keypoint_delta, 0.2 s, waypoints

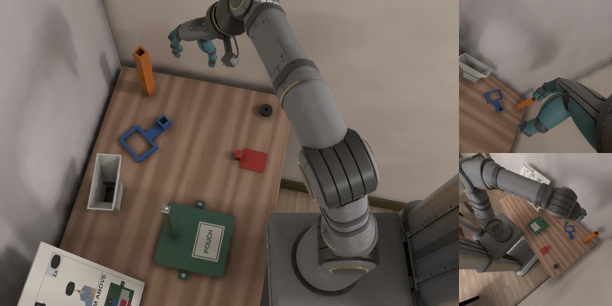R -42 791 555, 1 100 0, -93 1 36, 58, tips 13 4 105, 18 74 106, 3 75 105. Base. Camera 1166, 3 91 40, 100 -3 0

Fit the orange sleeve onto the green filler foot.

R442524538499501491497500509t500500500i500500500m500500500 B500500500
